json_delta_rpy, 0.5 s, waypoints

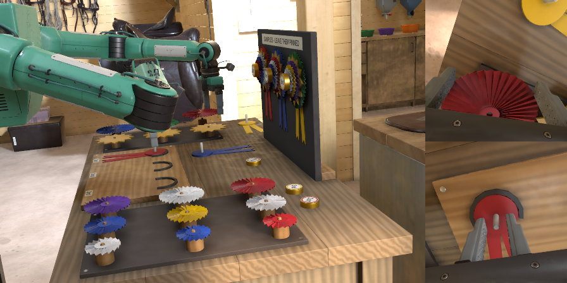R 443 22 932, 0 -1 -100, -3 -100 1, 26. L 680 352 946, 0 0 -100, 26 -97 1, 103. Base. Camera 401 -1429 1281, 14 96 -24, 98 -17 -8

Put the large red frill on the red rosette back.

{"right": {"position": {"x": 5.1, "y": -83.6, "z": 32.0}, "rotation": {"roll": 0.0, "pitch": -0.2, "yaw": -2.9}, "grip": 0.60}, "left": {"position": {"x": -47.5, "y": -79.4, "z": 19.2}, "grip": 0.88}, "base": {"forward": 0.0, "left": -0.1, "turn_left": 0.0}}
